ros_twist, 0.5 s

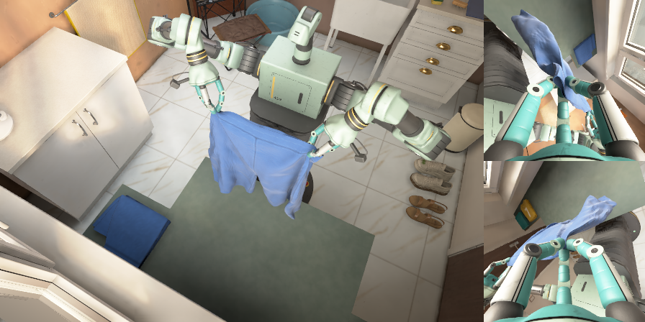R 431 -149 1434, 29 43 -85, -84 -32 -44, 2, tips 0 -7 147, 5 8 147, -9 5 147. L 434 187 1435, 30 -43 -85, 95 6 30, 0, tips 0 9 148, 6 -6 149, -4 -6 148. Base. Camera 936 214 2183, -44 -23 -87, -46 89 0

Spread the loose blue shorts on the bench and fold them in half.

right_twist: {linear: {x: -0.007, y: 0.003, z: 0.003}, angular: {x: 0.00, y: 0.00, z: 0.00}}
right_gripper: {position: 0.041}
right_thumb: {thumb_x: 0.000, thumb_y: 0.000, thumb_z: 0.000}
right_index: {index_x: 0.000, index_y: 0.000, index_z: 0.000}
right_middle: {middle_x: 0.000, middle_y: 0.000, middle_z: 0.000}
left_twist: {linear: {x: -0.007, y: 0.003, z: 0.002}, angular: {x: 0.00, y: 0.00, z: 0.00}}
left_gripper: {position: 0.047}
left_thumb: {thumb_x: 0.000, thumb_y: 0.000, thumb_z: 0.000}
left_index: {index_x: 0.000, index_y: 0.000, index_z: 0.000}
left_middle: {middle_x: 0.000, middle_y: 0.000, middle_z: 0.000}
cmd_vel: {linear: {x: -0.152, y: 0.113}, angular: {z: 0.000}}
